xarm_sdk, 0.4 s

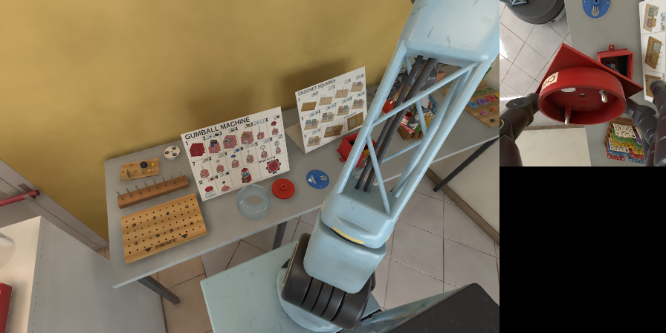R 417 -539 384, -7 -6 -100, 98 -18 -6, 106, tips 0 -67 176, 30 97 176, 0 63 178, -30 95 176. Base. Camera 9 175 920, 56 -23 -80, -38 -93 0
arm.set_servo_cartesian([417.0, -539.2, 384.3, -176.8, 4.0, 79.7])
arm.set_gripper_position(594)
arm.move_thumb(0.0, -66.8, 176.4)
arm.move_index(30.3, 97.2, 175.7)
arm.move_middle(0.0, 63.0, 178.1)
arm.move_ring(-30.3, 94.8, 175.7)
base.move(0.0, 0.0, 0.0)

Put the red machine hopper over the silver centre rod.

arm.set_servo_cartesian([424.9, -540.5, 387.2, -178.3, 2.7, 94.2])
arm.set_gripper_position(511)
arm.move_thumb(0.0, -53.9, 177.0)
arm.move_index(30.3, 97.6, 175.5)
arm.move_middle(0.0, 42.4, 178.0)
arm.move_ring(-30.3, 94.5, 175.8)
